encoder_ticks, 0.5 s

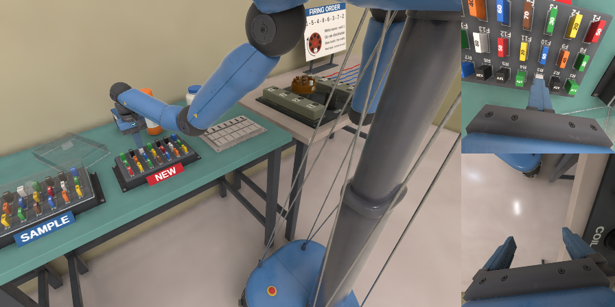R joints 69 3 110 0 -114 7, 209 -557 45, 1 1 -100, 97 24 1, 94. L joints 25 37 66 0 -103 -25, 593 449 85, 1 1 -100, 0 100 1, 0. Torso joints 830. Base. Camera -300 568 614, 68 -42 -60, -56 -82 -6
2832,2087,3301,2051,754,2133,94,2327,2469,2802,2048,878,1769,0,830,0,0,2048

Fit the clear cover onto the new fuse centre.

2830,2086,3304,2050,753,2134,94,2337,2468,2847,2071,852,1727,40,830,0,0,2048
